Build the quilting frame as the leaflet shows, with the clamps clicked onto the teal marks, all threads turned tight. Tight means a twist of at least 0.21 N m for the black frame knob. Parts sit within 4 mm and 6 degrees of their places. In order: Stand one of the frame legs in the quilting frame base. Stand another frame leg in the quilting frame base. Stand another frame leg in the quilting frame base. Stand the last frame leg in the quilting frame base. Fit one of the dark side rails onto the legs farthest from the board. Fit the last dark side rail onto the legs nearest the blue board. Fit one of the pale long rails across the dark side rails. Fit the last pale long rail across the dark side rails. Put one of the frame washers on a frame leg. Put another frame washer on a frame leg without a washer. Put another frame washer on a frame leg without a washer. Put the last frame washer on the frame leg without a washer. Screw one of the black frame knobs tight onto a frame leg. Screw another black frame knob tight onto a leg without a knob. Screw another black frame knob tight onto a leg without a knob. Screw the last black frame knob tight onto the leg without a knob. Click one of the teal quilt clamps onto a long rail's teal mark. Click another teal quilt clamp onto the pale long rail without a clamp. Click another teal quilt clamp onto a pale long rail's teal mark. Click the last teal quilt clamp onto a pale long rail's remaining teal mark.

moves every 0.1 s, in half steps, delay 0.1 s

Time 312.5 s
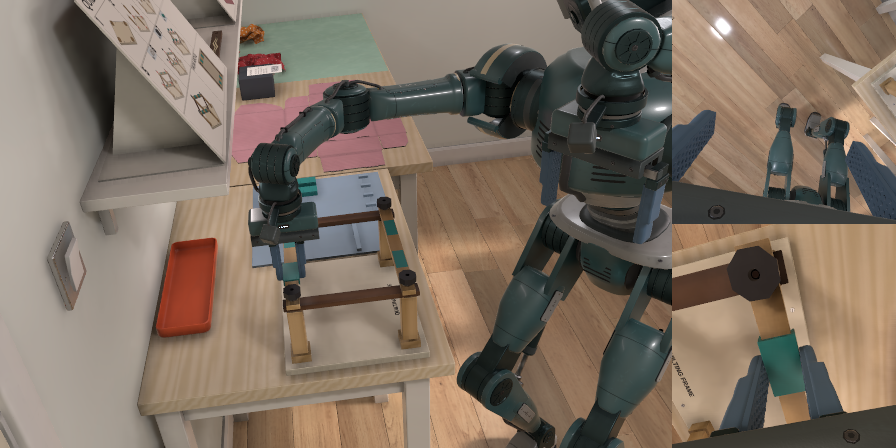C533 R468674480500600499401500489027e495628551 L568613417501600500435501576110e640578424

hold
hold
hold
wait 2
R500484500
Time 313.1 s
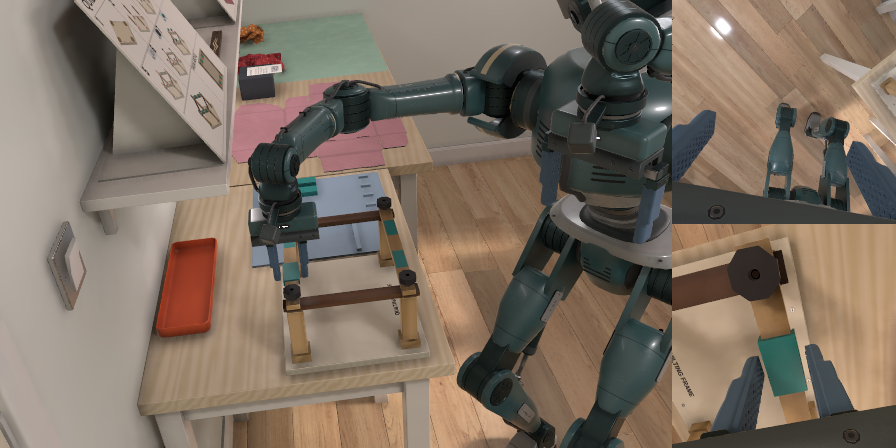C533 R468674480500600499401500489036e495628551 L568613417501600500435501576110e640578424

R500460500
R499452521500508500500
R500466555500520500500
R499484587500528500500
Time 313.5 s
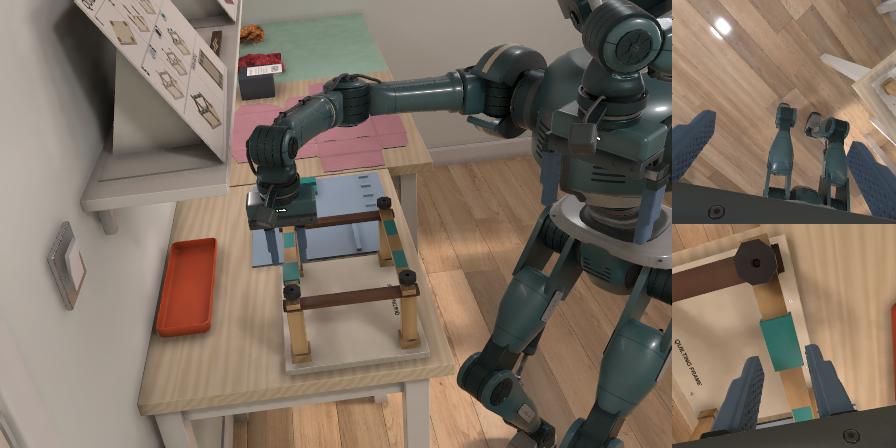C533 R468667484499600499400499493036e495625552 L568613417501600500435501576110e640578424

R499494600500532500500
R501498604502536499500
R500500606501538497500e509504602
R500502606499536498500e515498601
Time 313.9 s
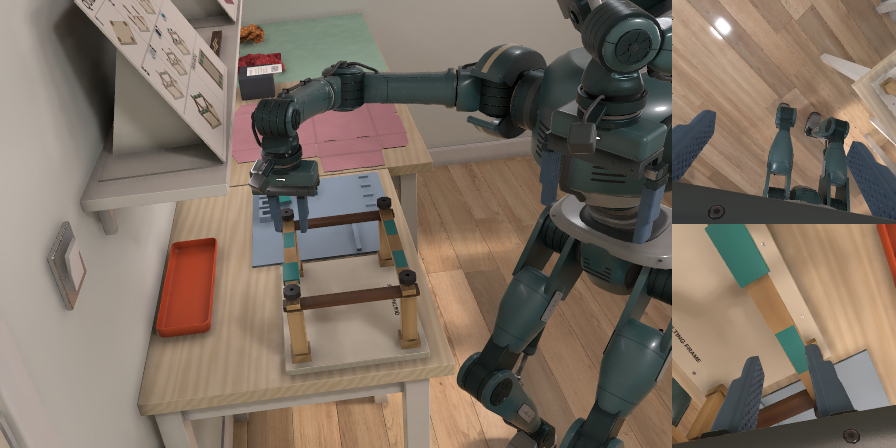C533 R468665509499600499403500523036e494627578 L568613417501600500435501576110e640578424

R500502606500536500500e522504596
R503504607502536499500
R502510606501534497500
R499516600501534497500
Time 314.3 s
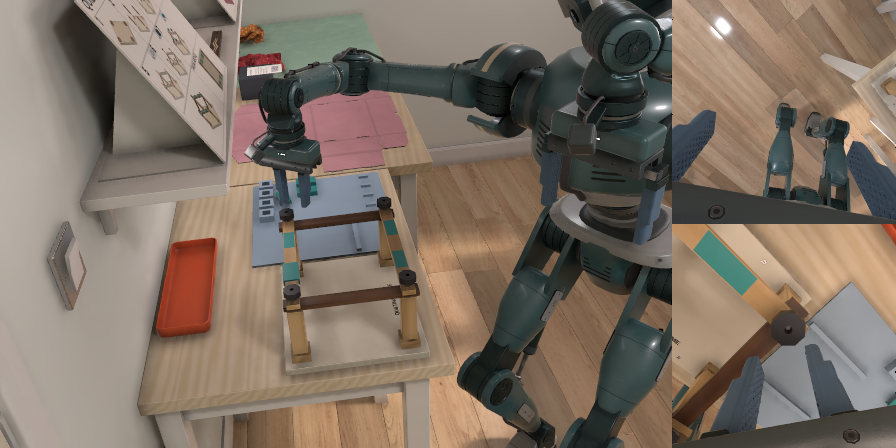C533 R468666532500600499412500548036e501628599 L568613417501600500435501576110e640577424

R499524596502536499500
R498532594500536500500
R499540596500536500500
R500542598500536500500
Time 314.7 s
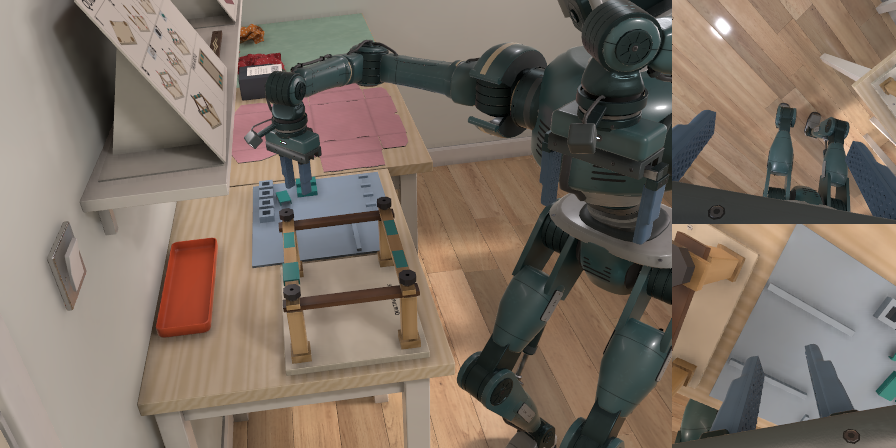C533 R468673554500600499429500570036e511630615 L568613417501600500435501576110e640577424

R500542598500536500500
R501542595502536499500
R499544596502536499500e551504546
R500544598500536500500e551504542
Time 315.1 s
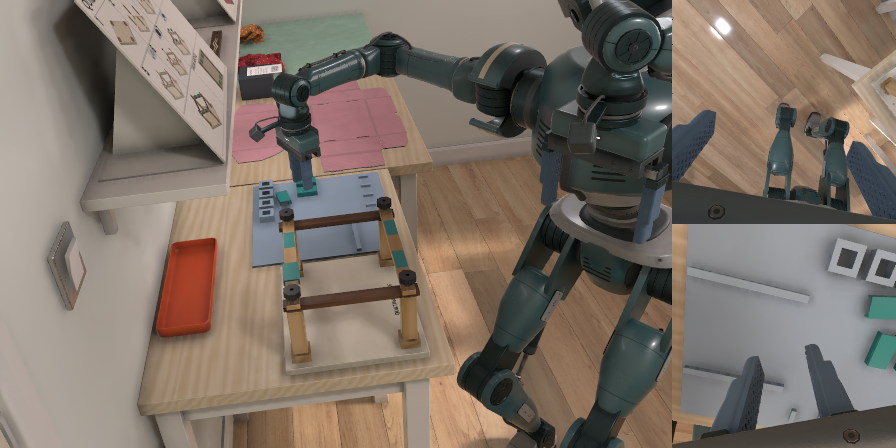C533 R468683575500600499451500587036e523630627 L568613417501600500435501576110e640578424

R500542598500536500500e549500538
R499540596500536500500e546498531
R499542596500536500500e541496525
R501536581500530500500e535500521
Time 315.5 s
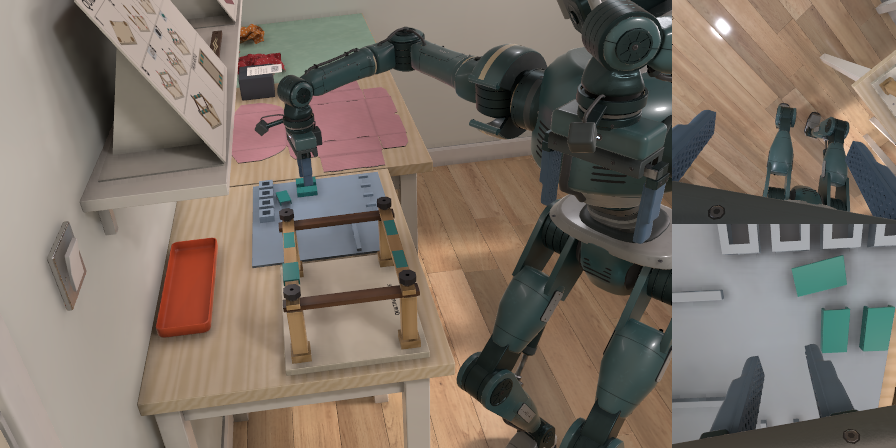C533 R468691594500600499474501597036e531630633 L568613417501600500435501576110e640578424

R503526561501522502500
R499516536501514502500
hold
hold
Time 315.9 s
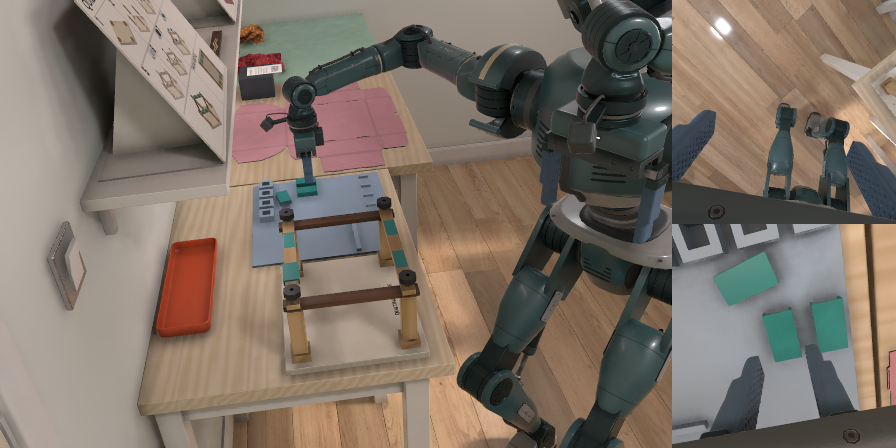C533 R468696605499600499489501599036e536630636 L568613417501600500435501576110e640578424

R500500500
R500500500
R500504500
R493518499
R488532497
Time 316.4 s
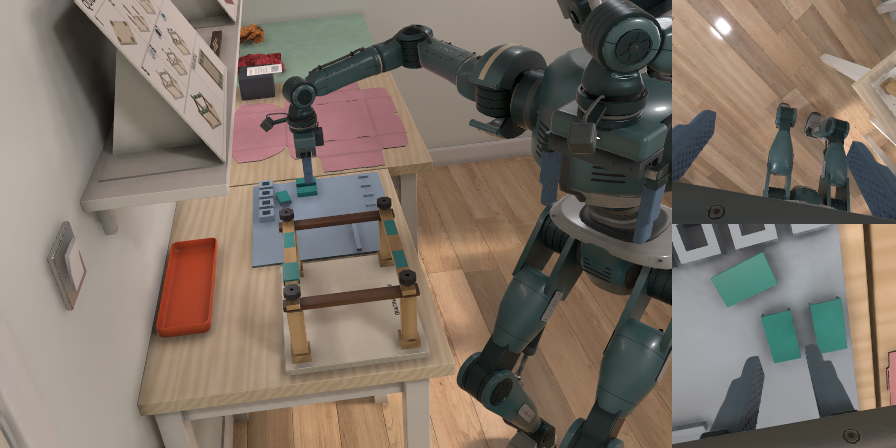C533 R468697605499600499489501599036e536630636 L568613417501600500435501576110e640578424

R490534498
R496530500
R500526500500500500500
R500522500
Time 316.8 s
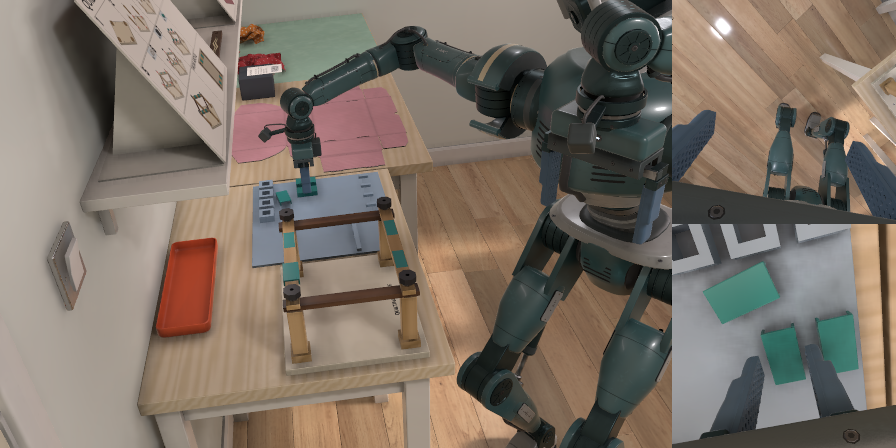C533 R466704605500600499489501599036e533630634 L568613417501600500435501576110e640578424

R500512500
hold
hold
R500500500500500500464
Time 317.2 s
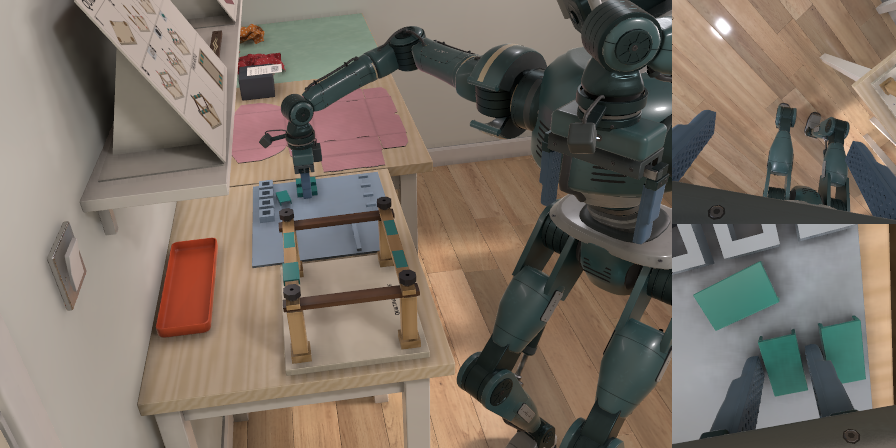C533 R466707605500600499489501599036e533630634 L568613417501600500435501576110e640578424

hold
hold
hold
hold
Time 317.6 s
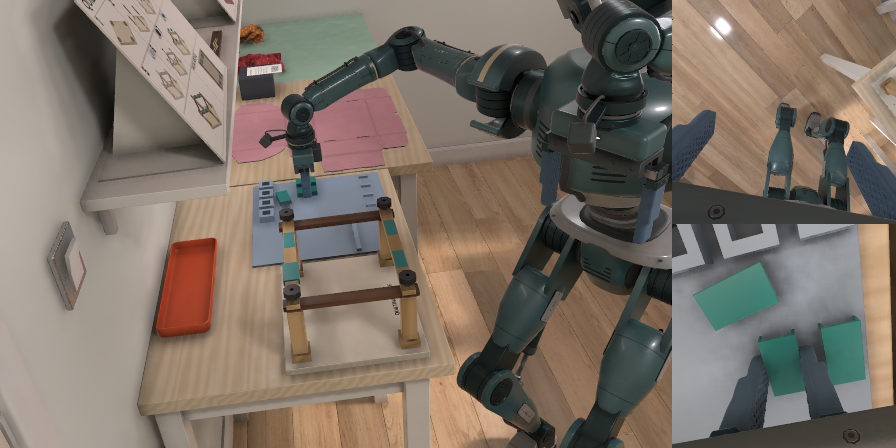C533 R466707605500600499489501599027e533630634 L568613417501600500435501576110e640578424

hold
R502474495
R506448486500498500500
R515444466500488500500
R522454443500476500500
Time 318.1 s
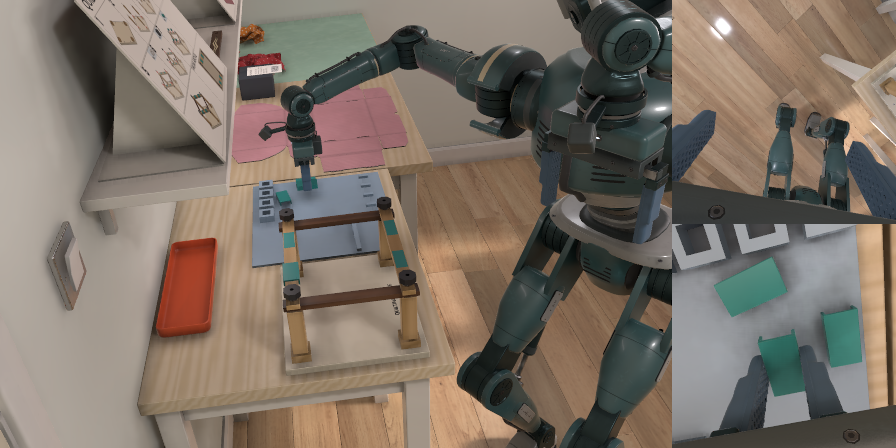C533 R468698601499600499485501599027e534630635 L568613417501600500435501576110e640578424

R528456424500468500500
R535454412499464498500
R538452408499464498500
R536452409500464500500
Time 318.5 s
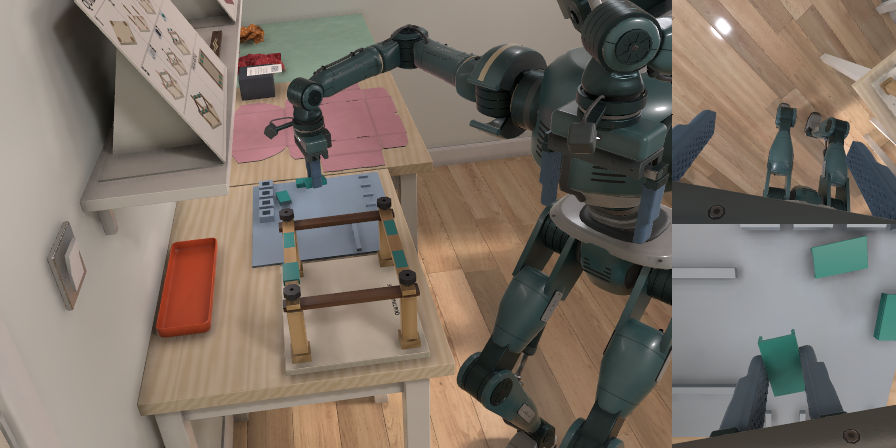C533 R474689585500600499463501593027e533630634 L568613417501600500435501576110e640578424

R536452409500464500500
R536452409499464498500
R538452408499464498500
R538452408500464500500
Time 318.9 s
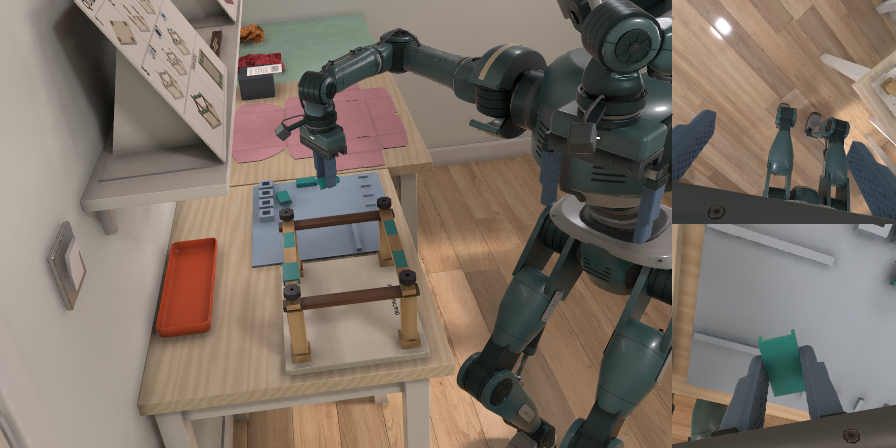C533 R484677563500600499436500577027e523630627 L568613417501600500435501576110e640578424

R536452408500464500500
R536454408499464498500
R538462408499464498500e441490433 Le500500500
R537470407500464500500
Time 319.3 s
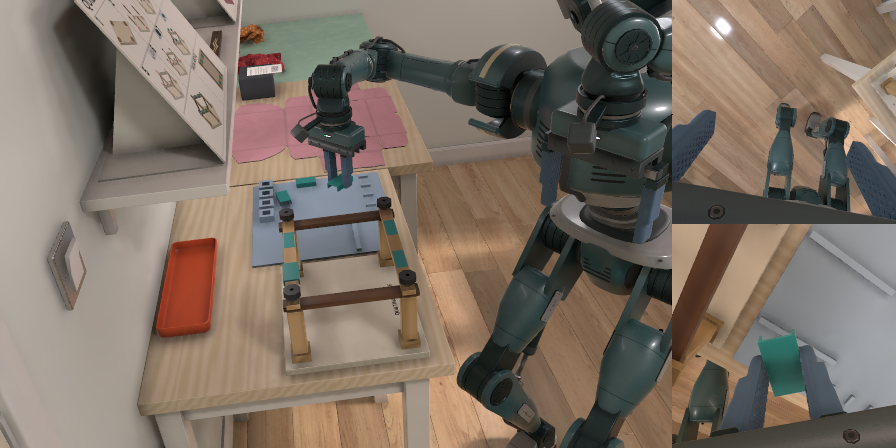C533 R491668545500600499419500559027e513630618 L568613417501600500435501576110e640578424

R539482401500464500500
R541494400499466498500
R540500399500466500500
R542502398500464500500e463490400
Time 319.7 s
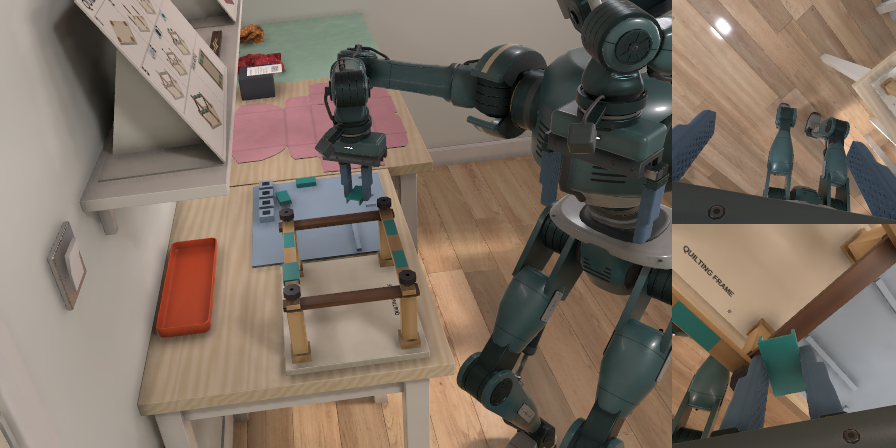C533 R501665521500600500405500531027e499628594 L568613417501600500435501576110e640578424

R542504398499464498500e472486400
R542502398497464499500
R540502399498464501500
R540504403498466501500
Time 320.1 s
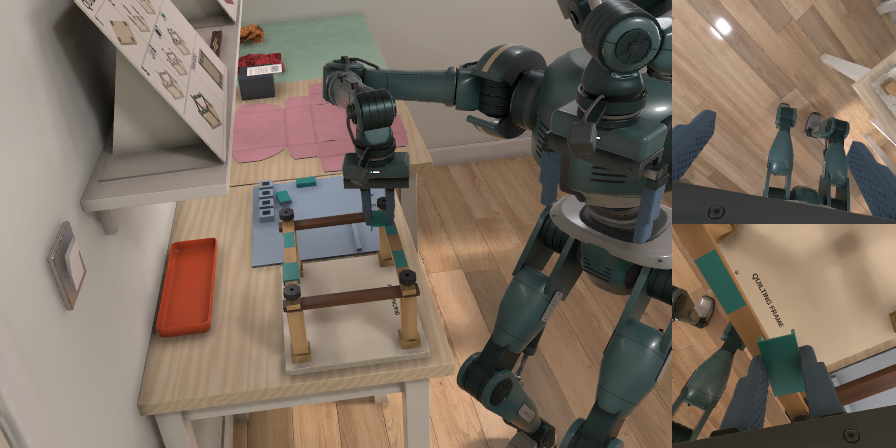C533 R511665498500600500400500504027e494625570 L568613417501600500435501576110e640578424

R533504422498474501500
R522502445498482501500
R511500472500490500500
hold
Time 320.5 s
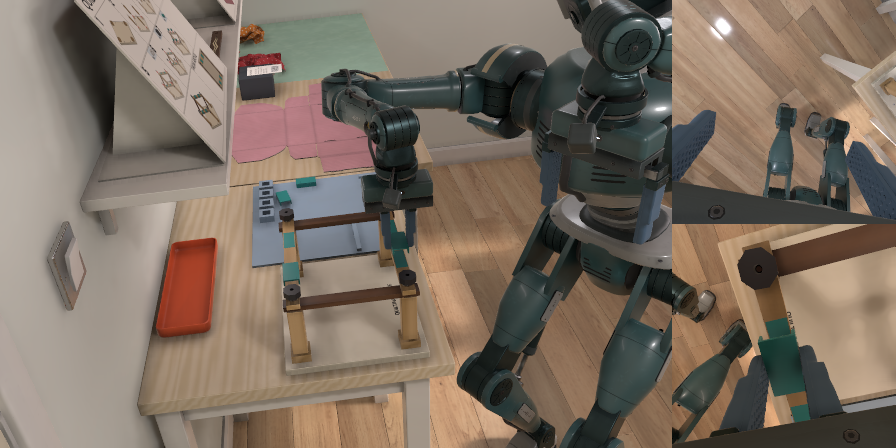C533 R516666486500600500401500489027e494625558 L568613417501600500435501576110e640578424

hold
hold
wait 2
R500502500
R500508500
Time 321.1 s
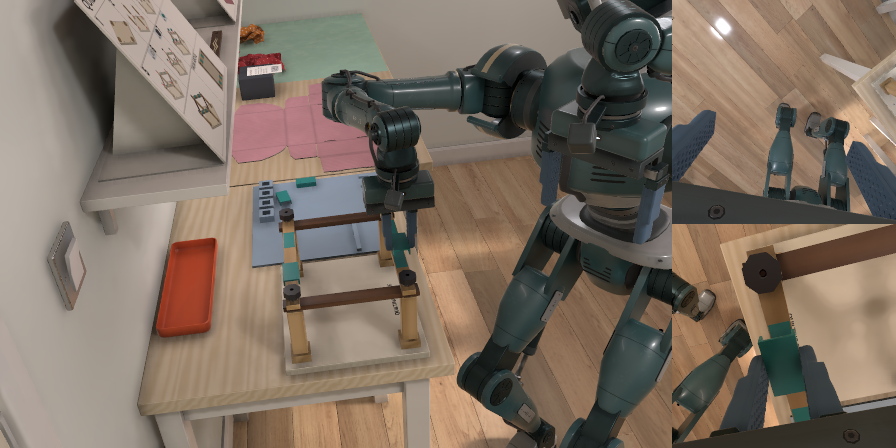C533 R516666486500600500401500489027e494625557 L568613417501600500435501576110e640578424

R500512500
R498512501
R498510501
R500510500499498498500
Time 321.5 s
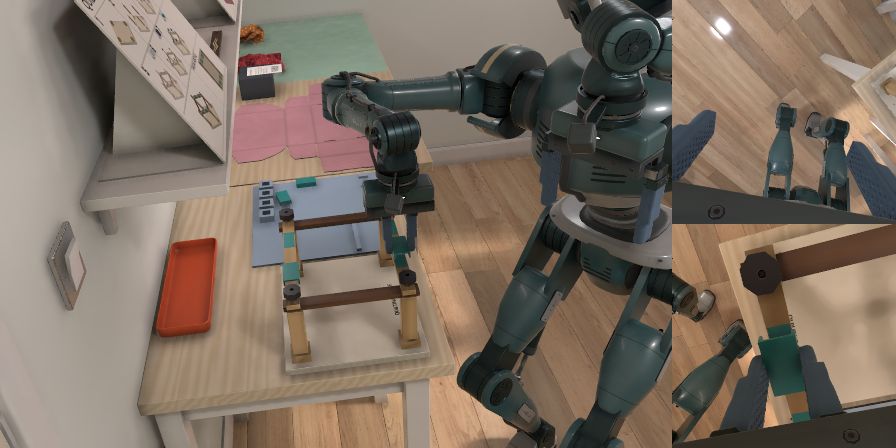C533 R516668486500600500401500489027e494627557 L568613417501600500435501576110e640578424

R500512500
R500512500
R500512500
R500512500
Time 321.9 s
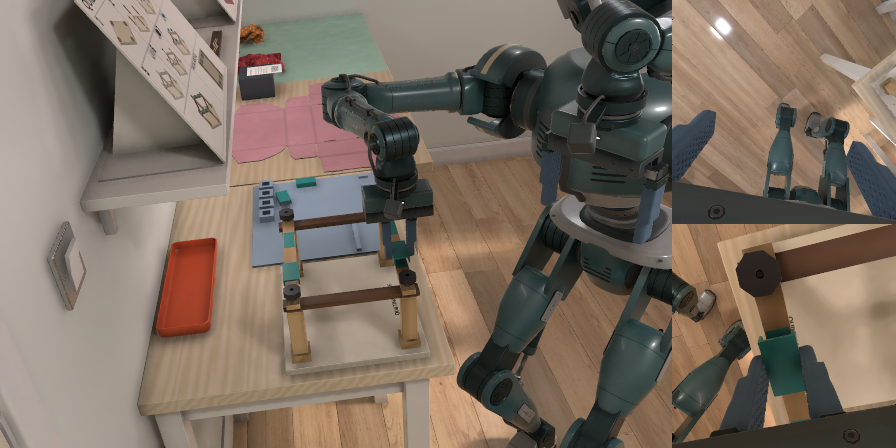C533 R516670486501600500401501488027e494628557 L568613417501600500435501576110e640578424

R500512500
R500512500
R500510500
R500510500
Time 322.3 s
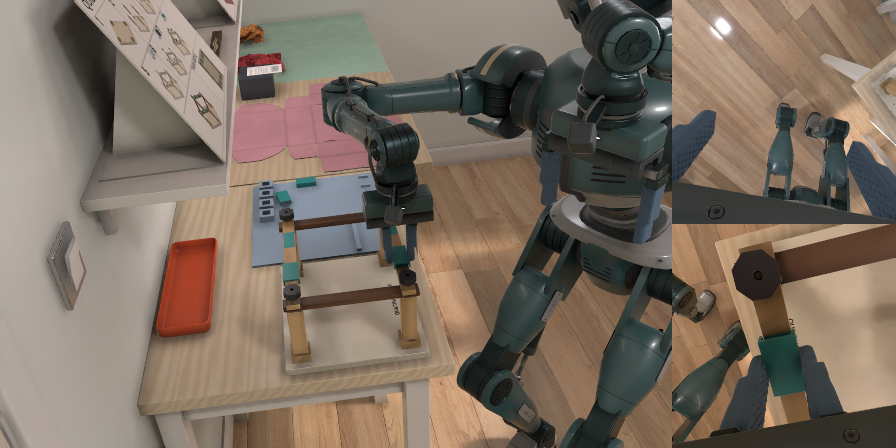C533 R516673486501600500401501488027e494629558 L568613417501600500435501576110e640578424

R500512500
R500512500
R500516500
R500520500
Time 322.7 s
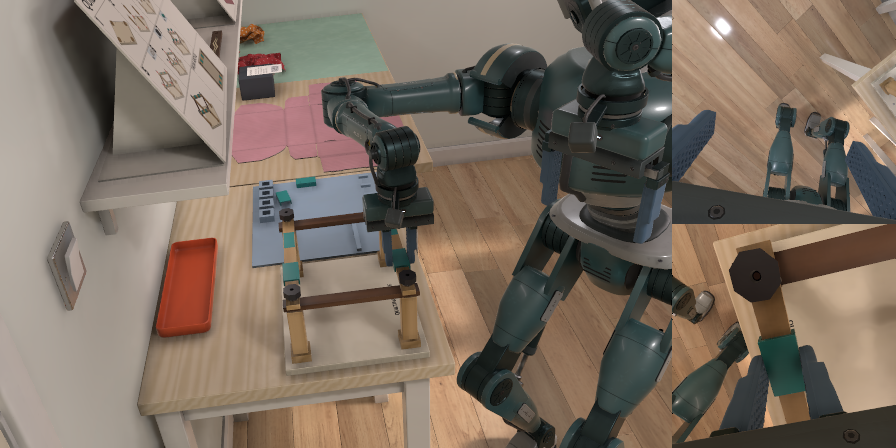C533 R516674486501600499401500488027e494630558 L568613417501600500435501576110e640578424

R500526500
R500530500
R499502498
hold
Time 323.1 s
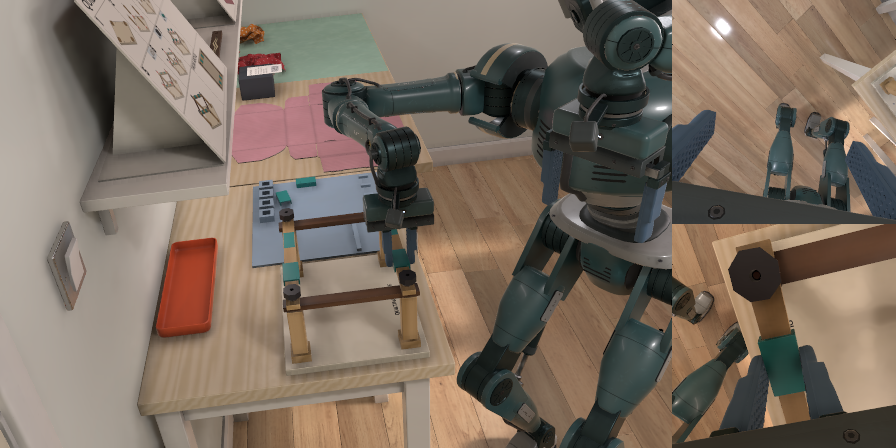C533 R516674486501600500401501488027e494630558 L568613417501600500435501576110e640578424

hold
R499502498500500500500
hold
hold
R500500500
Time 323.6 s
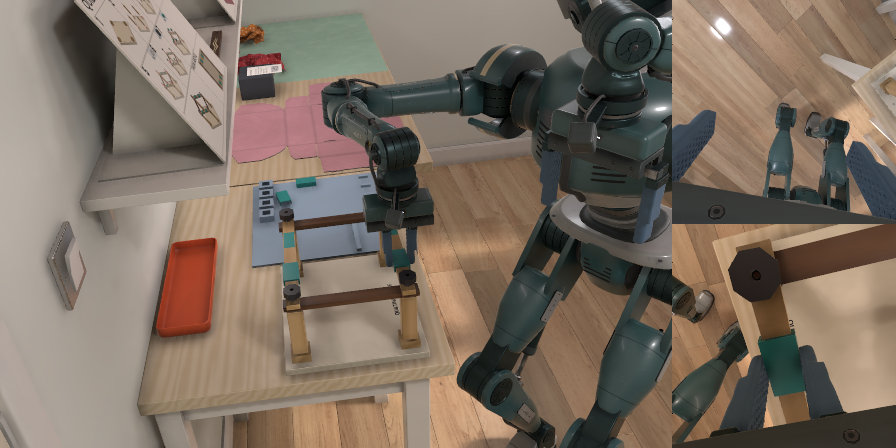C533 R516674486501600499401501488027e494630558 L568613417501600500435501576110e640578424

hold
hold
hold
R500500500500500500511
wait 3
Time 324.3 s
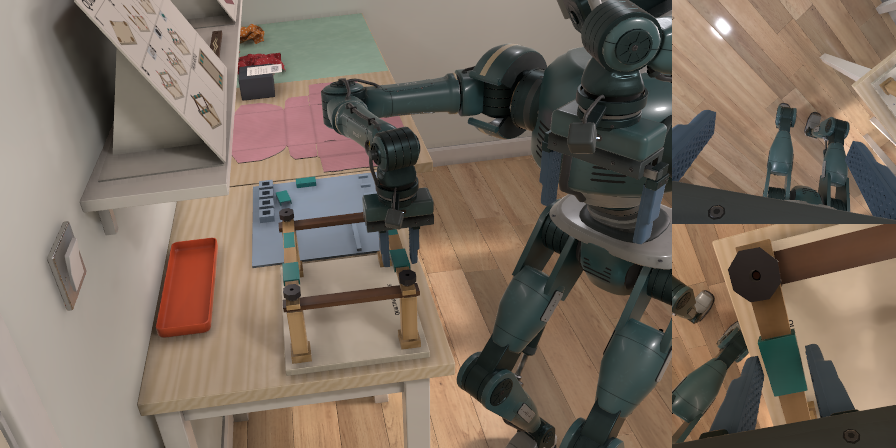C533 R516674486501600499401501488038e494630558 L568613417501600500435501576110e640578424

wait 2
R500496500
R500474500
R496452506500502500500
R486456536500512500500
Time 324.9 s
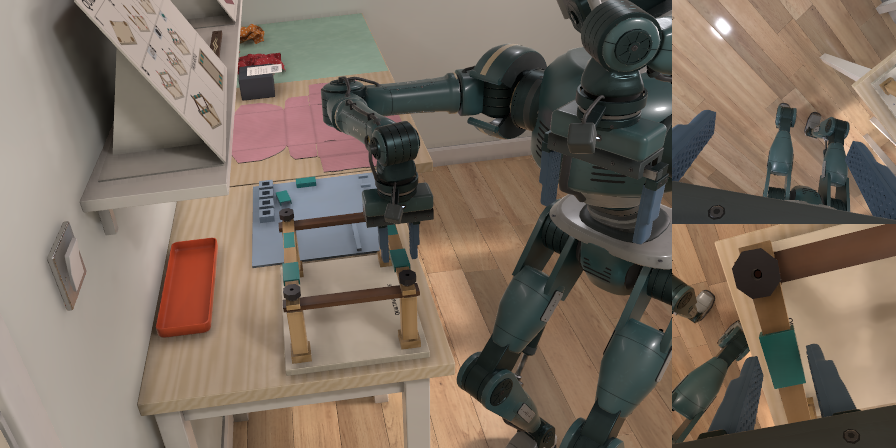C533 R516669486501600499401500488038e494628558 L568613417501600500435501576110e640578424

R475474568500524500500
R467490589500530500500
R464498597500532500500
R463500600500534500500
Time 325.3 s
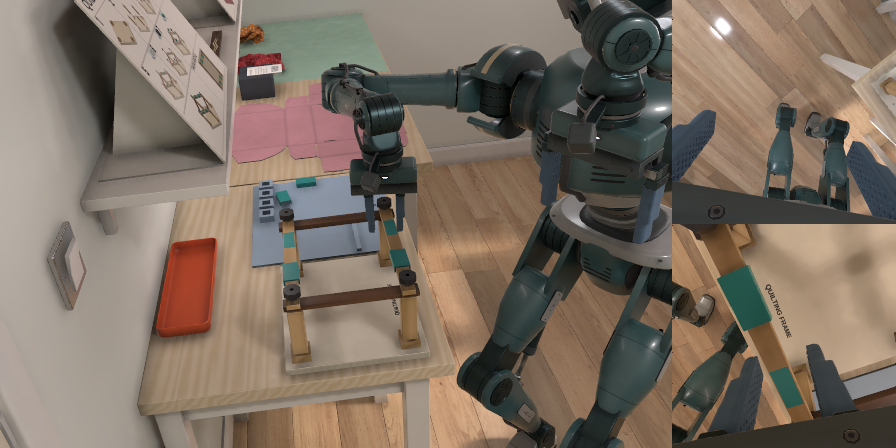C533 R510665502500600499400500507038e494627571 L568613417501600500435501576110e640578424

R463500600502534499500
R463500602502532499500
R464502601502532499500
R464504601502532499500
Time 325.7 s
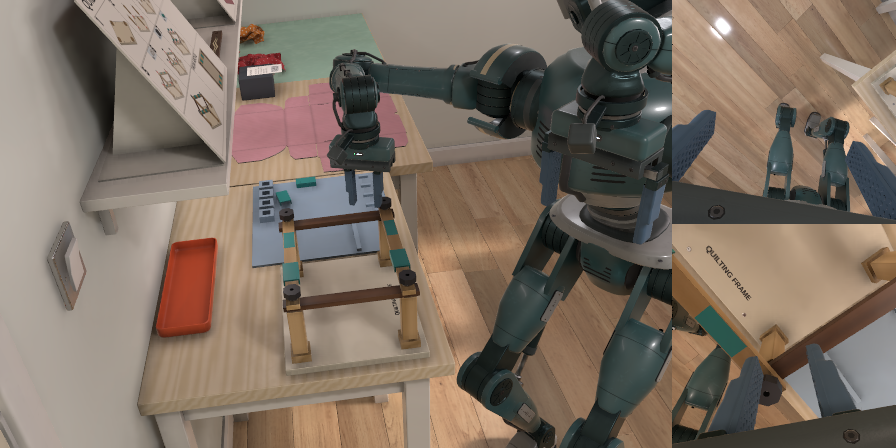C533 R501665524500600499405501532038e499629595 L568613417501600500435501576110e640578424

R463508600500532500500
R464518597500532500500
R465526594502534499500
R464532592503534501500
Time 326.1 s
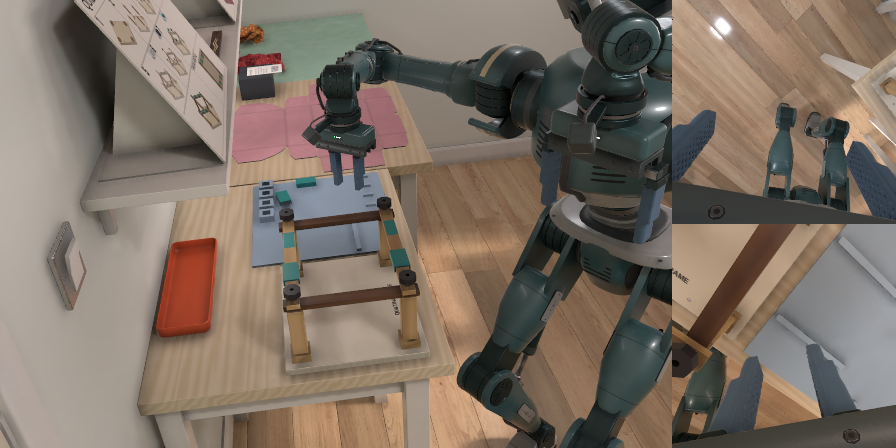C533 R493668546501600499416501554038e511630615 L568613417501600500435501576110e640578424

R465536594501534502500
R465536594500534500500e559500554
R465536594500532500500e555504545
R466536592500532500500
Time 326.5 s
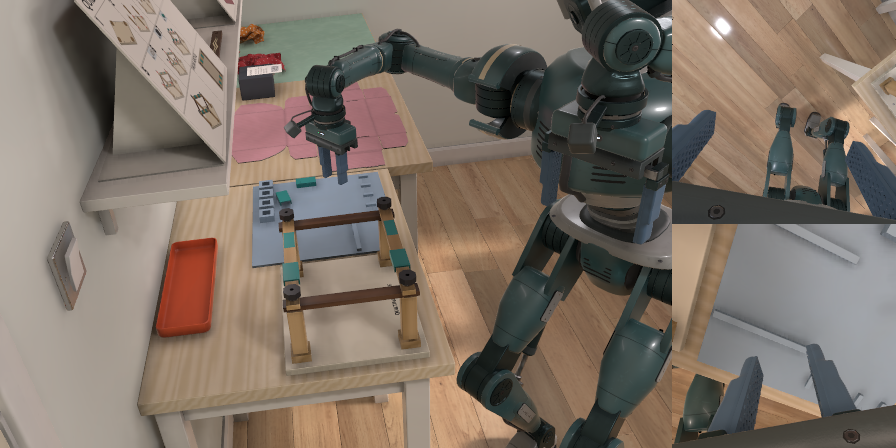C533 R485676566500600499433501574038e524630629 L568613417501600500435501576110e640578424

R465536594501534502500
R466536596503534501500
R467536593502532499500
R466536592500532500500e524502513
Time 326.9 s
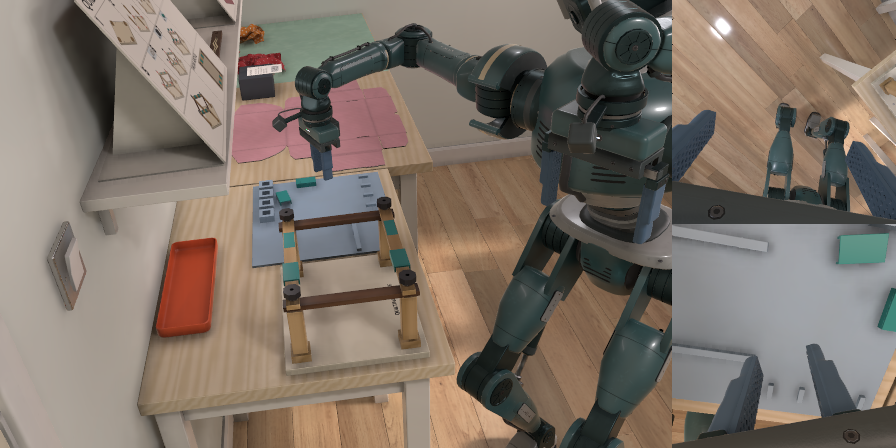C533 R477685590500600499457501590038e536629636 L568613417501600500435501576110e640578424

R465538594501534502500
R465536594501534502500
R469534588500532500500
R474528570500524500500
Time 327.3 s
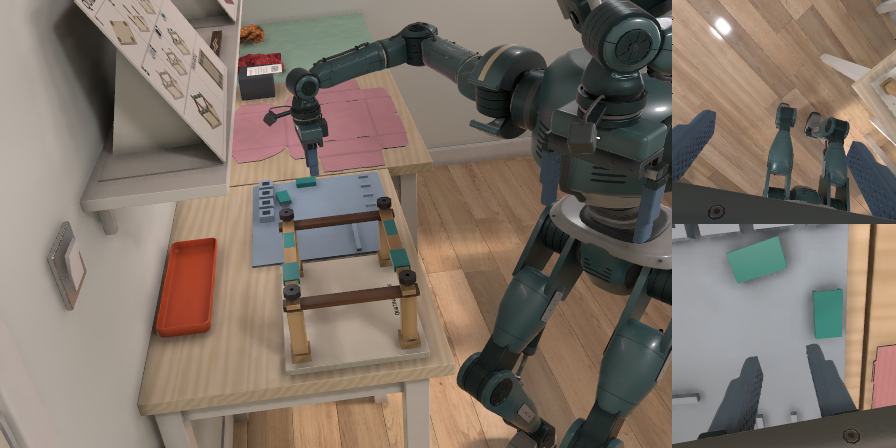C533 R469693610500600499481501598038e539629637 L568613417501600500435501576110e640578424

R481520549501516502500
R490510525501510502500
hold
hold
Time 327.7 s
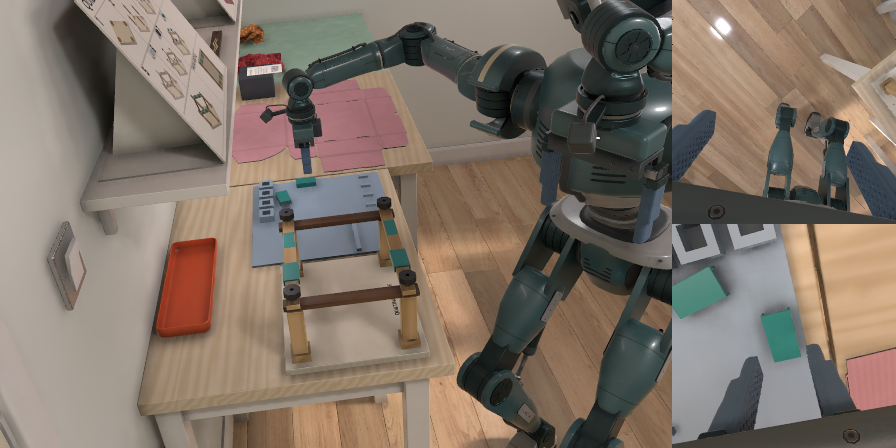C533 R466696617500600499490501599038e538629637 L568613417501600500435501576110e640578424

hold
hold
hold
R493518499502498499500
R488534499
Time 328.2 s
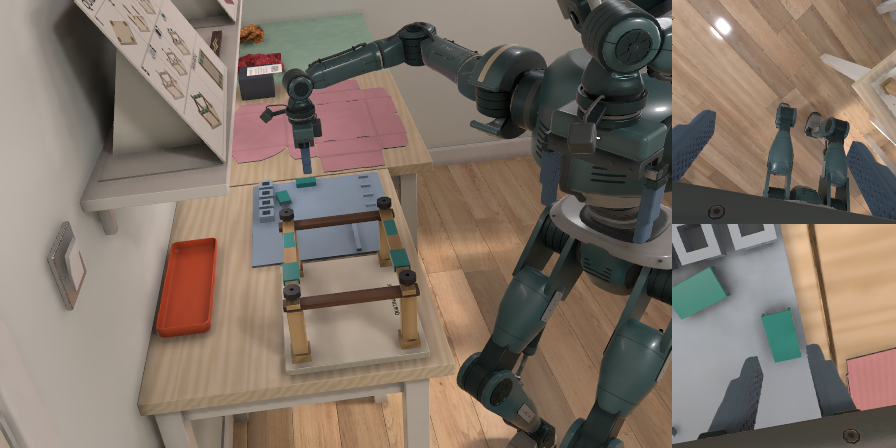C533 R466696617499600499490501599038e538629637 L568613417501600500435501576110e640578424

R490536498500498500500
R496530500
R499526498
R500524500
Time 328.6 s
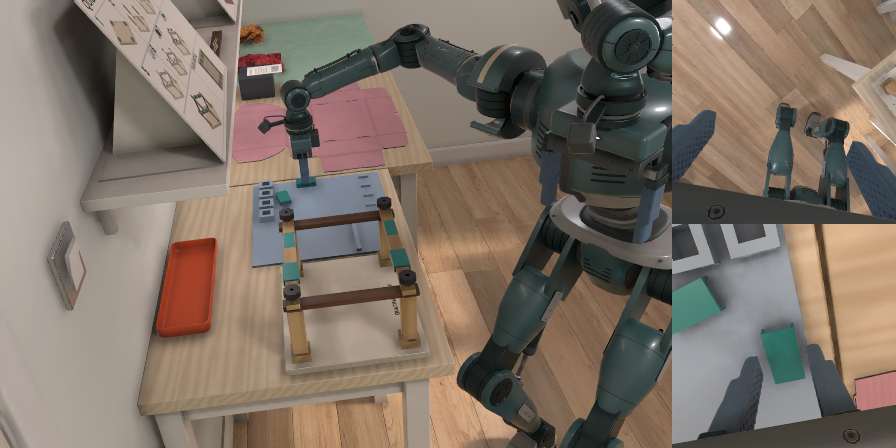C533 R464703617500600500488500599038e535629635 L568613417501600500435501576110e640578424

R500514500
R500504500
R500500500
hold
R500500500500500500462
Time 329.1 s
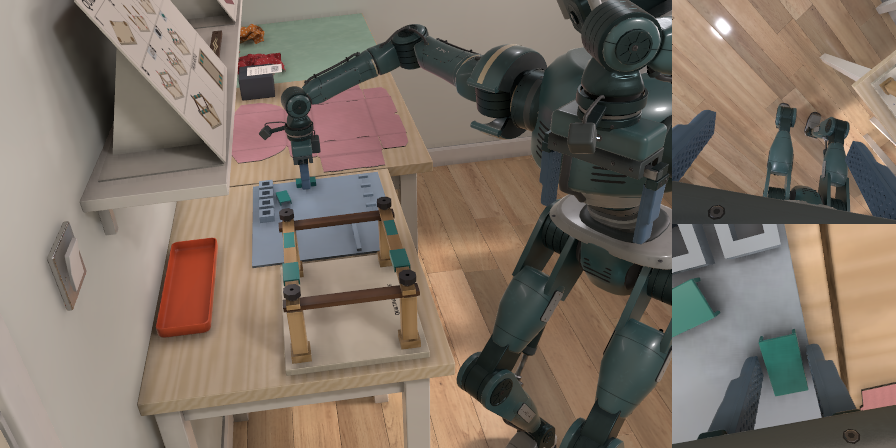C533 R464707616500600499488501599038e534630635 L568613417501600500435501576110e640578424

hold
hold
hold
hold
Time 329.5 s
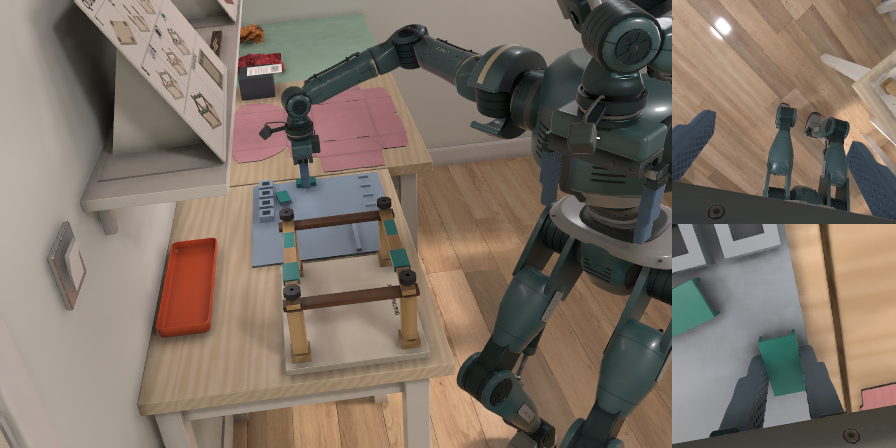C533 R464707616500600499488501599027e534630635 L568613417501600500435501576110e640578424

hold
R500474496
R500450487500498500500e507506505
R500450467500488500500
R500460449500476500500
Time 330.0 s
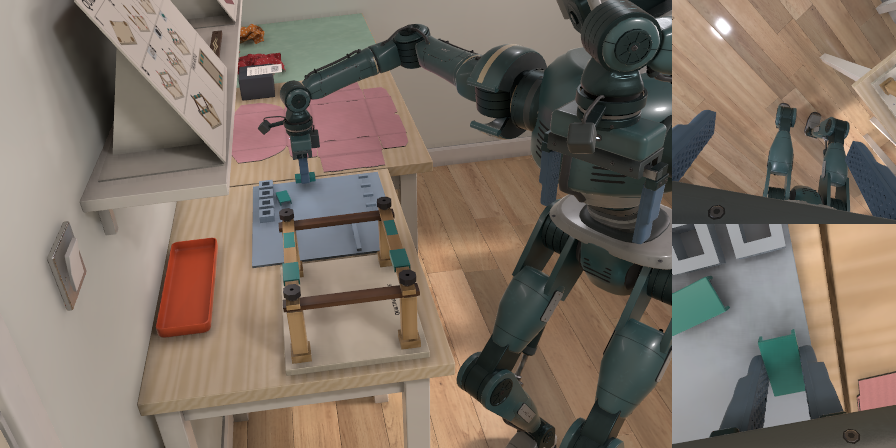C533 R464701615500600499488500599027e536630636 L568613417501600500435501576110e640578424

R499464429500468500500
R500464416500464500500
R500462411500464500500
R500462411499464498500
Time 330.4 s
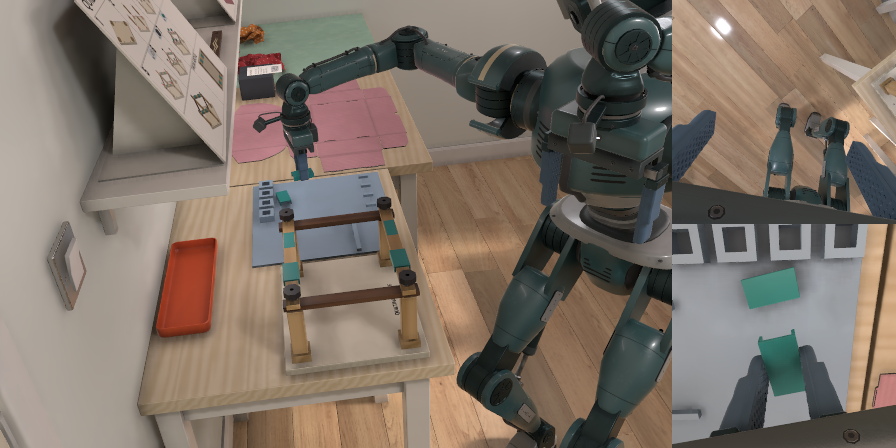C533 R464691598499600500462500593027e531630633 L568613417501600500435501576110e640578424

R500462411499464498500
R500462411500464500500
R500460411500462500500
R501460411500462500500
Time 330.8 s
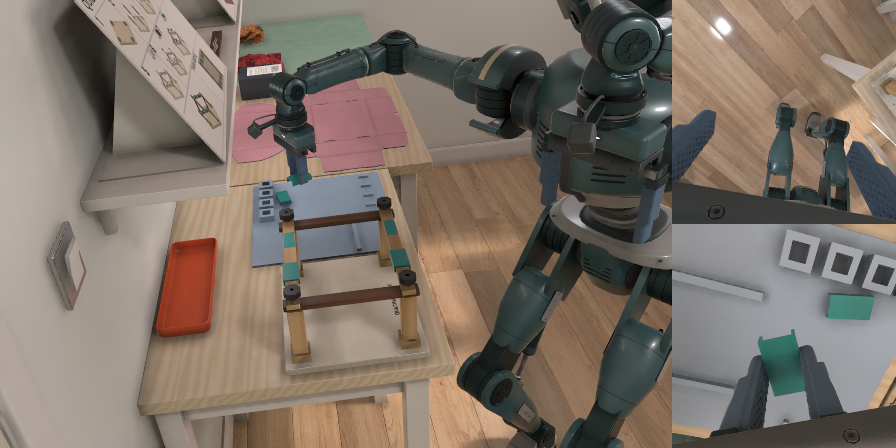C533 R465684581499600500441500581027e524631628 L568613417501600500435501576110e640578424

R501462411500464500500
R501462413500464500500
R501462413499464498500
R501462413499464498500
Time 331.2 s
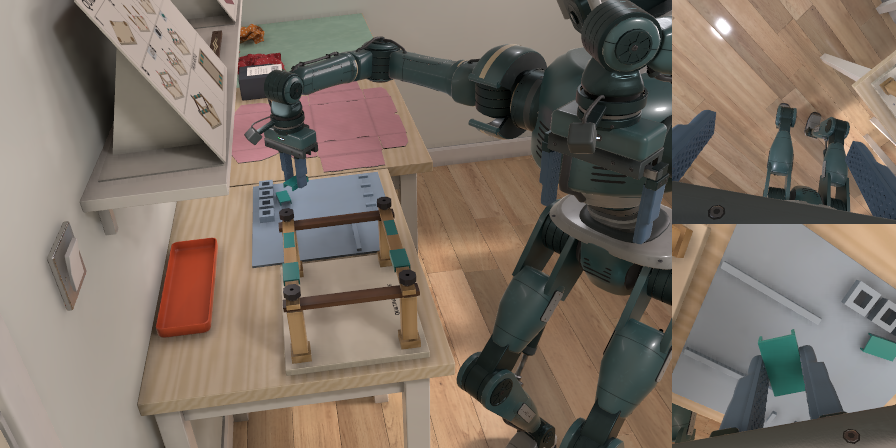C533 R465675561499600500421500561027e513631619 L568613417501600500435501576110e640578424

R500466416500464500500e461488441
R500470420500464500500e466482443
R501476420498466501500e468486442
R500482416498468501500e467496436
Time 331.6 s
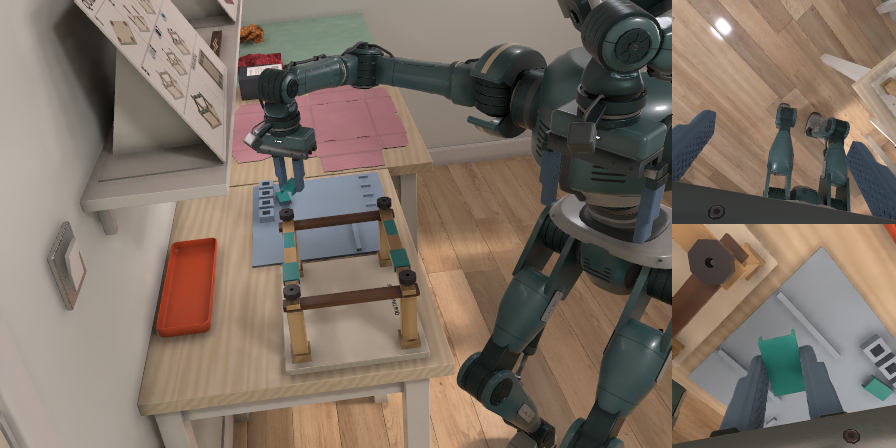C533 R465667540500600500406500533027e502628602 L568613417501600500435501576110e640578424

R500490407500466500500e468492424
R500498402500466500500e471490416
R500500402499466503500 Le498504501
R501502409498466501500
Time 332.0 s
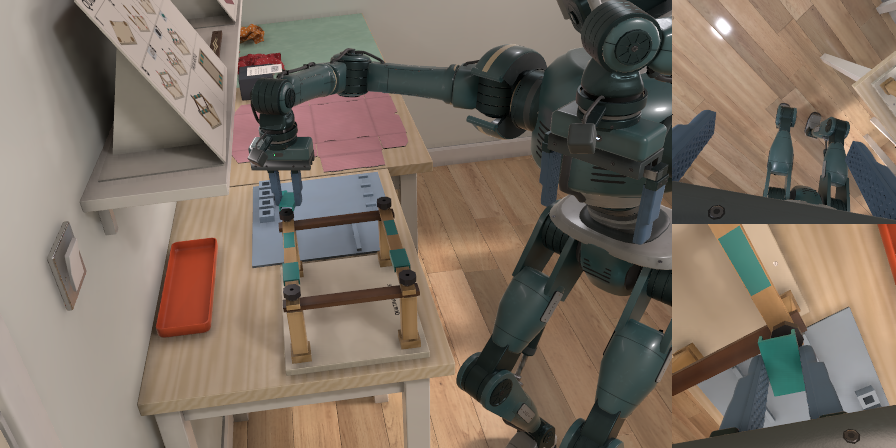C533 R465665520500600500400500508027e496626585 L568613417501600500435501576110e640578424

R502504426500472500500
R500506449500480500500
R500502473498490501500
hold
